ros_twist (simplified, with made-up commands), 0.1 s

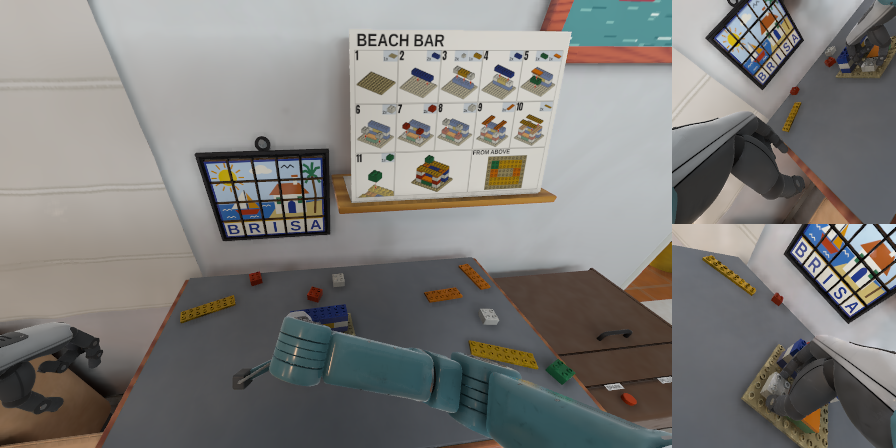R 451 -27 42, 0 0 -100, 99 -12 0, 15, tips 15 25 124, 15 66 125, 7 45 63. L 439 301 153, 0 0 -100, -91 42 0, 26, tips 15 -18 124, 15 -75 125, 6 -44 74. Base. Head -16 34. Camera 166 -24 548, 80 -23 -56, -28 -96 0

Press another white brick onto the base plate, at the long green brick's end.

right_twist: {linear: {x: 0.000, y: 0.001, z: -0.036}, angular: {x: 0.00, y: 0.00, z: 0.00}}
right_gripper: {position: 0.000}
right_thumb: {thumb_x: 0.001, thumb_y: 0.020, thumb_z: -0.012}
right_index: {index_x: 0.006, index_y: -0.025, index_z: -0.015}
right_middle: {middle_x: 0.000, middle_y: 0.000, middle_z: 0.000}
left_twist: {linear: {x: 0.000, y: 0.000, z: 0.000}, angular: {x: 0.00, y: 0.00, z: 0.00}}
left_gripper: {position: 0.026}
left_thumb: {thumb_x: 0.000, thumb_y: 0.000, thumb_z: 0.000}
left_index: {index_x: 0.000, index_y: 0.000, index_z: 0.000}
left_middle: {middle_x: 0.000, middle_y: 0.000, middle_z: 0.000}
cmd_vel: {linear: {x: 0.000, y: 0.000}, angular: {z: 0.00}}
head: {pan: 0.00, tilt: 0.00}
